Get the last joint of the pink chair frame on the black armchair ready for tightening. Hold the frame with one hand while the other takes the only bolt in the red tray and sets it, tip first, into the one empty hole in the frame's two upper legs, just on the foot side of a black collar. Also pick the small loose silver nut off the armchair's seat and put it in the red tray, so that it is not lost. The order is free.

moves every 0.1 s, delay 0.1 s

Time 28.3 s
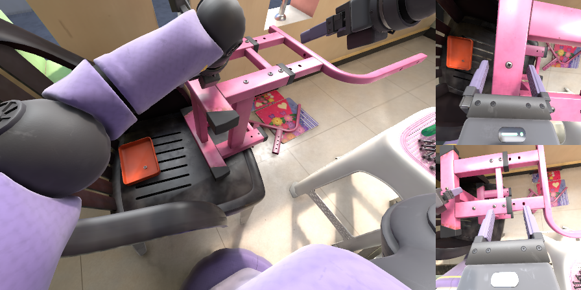C558 R548536338467566567589500545050e598509259 L490559338472580552589502546068e469527268

R503497497499500499500 L497463486503504500500
L496464479504505501500
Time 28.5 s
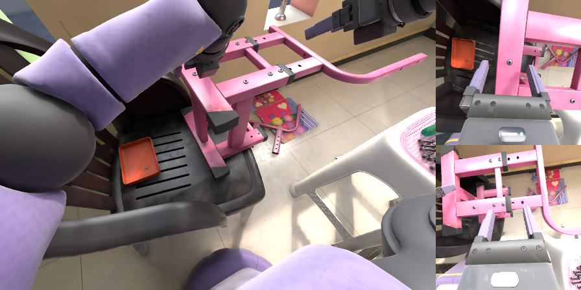C558 R549535338467567566589500545050e598509258 L489550336473579555590501543068e465523268

L496469475504506501500
L496477478503505501500
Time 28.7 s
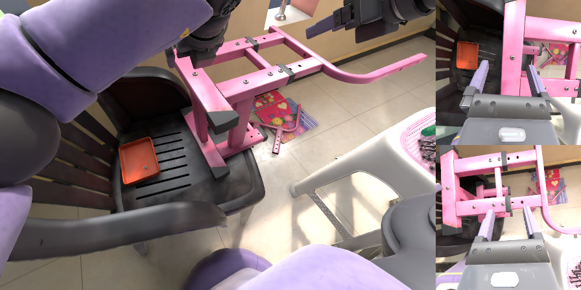C558 R549535338467567566589500545050e598509259 L489543331475577559592500539068e459520267

L497486485502503501500
L499493492501502500500
